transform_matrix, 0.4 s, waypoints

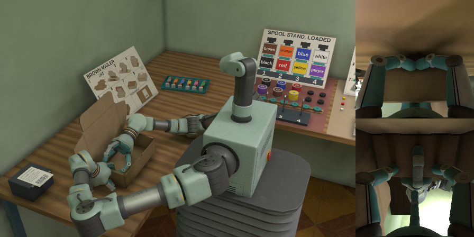R 507 109 884, 1 96 -28, -87 15 48, 72, tips 0 -44 147, 38 22 146, -38 22 147. L 503 121 813, 0 -58 -82, 87 40 -28, 8, tips 0 10 126, 6 -3 124, -16 -11 131. Base. Camera -234 1002 1817, 37 -76 -54, -90 -43 -1
right matrix: -0.501 -0.865 0.011 0.507 -0.237 0.150 0.960 0.109 -0.832 0.479 -0.280 0.884; gripper: 0.072; thumb: 0.000 -0.044 0.147; index: 0.038 0.022 0.146; middle: -0.038 0.022 0.147
left matrix: -0.490 0.872 0.003 0.503 0.711 0.401 -0.578 0.121 -0.505 -0.281 -0.816 0.813; gripper: 0.008; thumb: 0.000 0.010 0.126; index: 0.006 -0.003 0.124; middle: -0.016 -0.011 0.131
base: 0.000 0.000 0.000

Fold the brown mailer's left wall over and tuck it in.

right matrix: -0.501 -0.865 0.010 0.507 -0.237 0.149 0.960 0.110 -0.832 0.479 -0.280 0.878; index: 0.038 0.022 0.147; middle: -0.039 0.022 0.146
left matrix: -0.494 0.869 -0.006 0.501 0.713 0.402 -0.575 0.121 -0.497 -0.288 -0.818 0.796; gripper: 0.000; thumb: 0.000 -0.001 0.120; index: -0.008 0.004 0.114; middle: 0.010 0.005 0.108
